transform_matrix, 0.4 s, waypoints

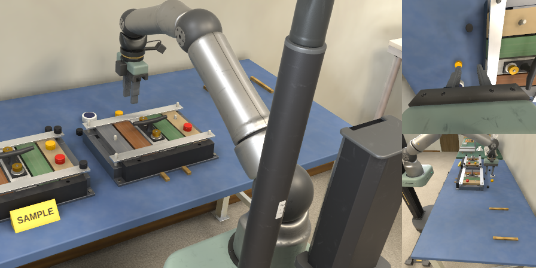R 712 -26 867, -1 0 -100, -100 0 1, 37. Base. Camera -492 622 1592, 68 -52 -52, -55 -83 11
matrix: -0.002 -1.000 -0.007 0.712 -1.000 0.002 0.003 -0.026 -0.003 0.007 -1.000 0.867; gripper: 0.037
base: 0.000 0.000 0.000

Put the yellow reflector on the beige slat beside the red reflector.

matrix: -0.002 -1.000 0.002 0.749 -1.000 0.002 0.004 -0.010 -0.004 -0.002 -1.000 0.825
